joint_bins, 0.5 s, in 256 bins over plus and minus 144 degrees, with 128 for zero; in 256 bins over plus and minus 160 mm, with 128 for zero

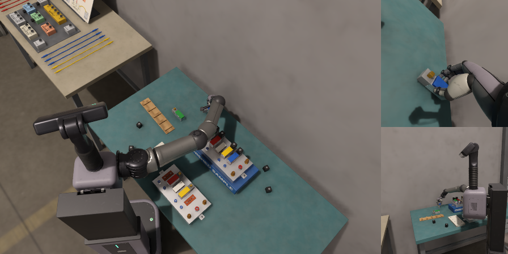R joints 81 75 82 51 -59 -43 -37, 513 -553 896, 0 0 -100, 100 1 0, 20, tips 12 22 104, 21 54 105, 5 55 105, -8 34 51. Torso joints 794. Base. Camera -453 -284 2323, 51 -8 -86, -11 -99 4

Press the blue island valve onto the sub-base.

144 130 129 130 116 113 135 17 128 128 128 128 128 128 128 128 128 128 129 126 128 128 128 128
